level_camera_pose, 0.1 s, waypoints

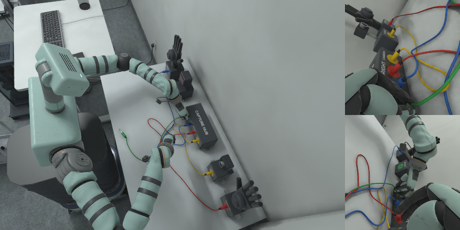R 69 930 375, 29 95 9, 14 -14 98, 23, tips 13 22 104, 18 57 105, 3 57 105. L 138 1030 581, 23 97 8, -59 7 81, 3, tips 15 -32 105, 18 -42 105, 4 -52 104. Base. Camera 1872, 7 86 50, 100 -8 0
R517732344529595509514486598023t500500500i500500500m500500500 L535757395523597508441507581003t500500500i500500500m500500500 B500500500

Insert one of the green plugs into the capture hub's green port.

R518733344528595509514486598023i500501500m500501500 L536757396523597508442507581000t504462476i496527483m500512495
